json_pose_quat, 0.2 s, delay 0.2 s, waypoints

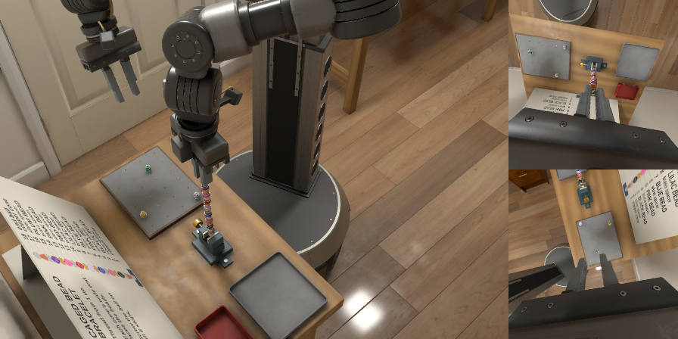R 424 -160 243, 19 36 -91, 88 -47 0, 25. L 556 85 252, 0 -1 -100, 50 87 -1, 10. Base. Camera 1090 430 1045, -57 -26 -78, -41 91 0
{"right": {"position": [0.424, -0.160, 0.243], "rotation": [0.108, -0.838, -0.504, -0.178], "gripper": 0.025}, "left": {"position": [0.556, 0.085, 0.252], "rotation": [0.001, -0.258, -0.966, 0.006], "gripper": 0.010}, "base": [0.000, 0.000, 0.000]}

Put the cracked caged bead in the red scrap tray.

{"right": {"position": [0.424, -0.160, 0.244], "rotation": [0.107, -0.837, -0.505, -0.179]}, "left": {"position": [0.556, 0.086, 0.253], "rotation": [0.001, -0.634, -0.773, 0.003], "gripper": 0.000}, "base": [0.001, 0.000, 0.000]}
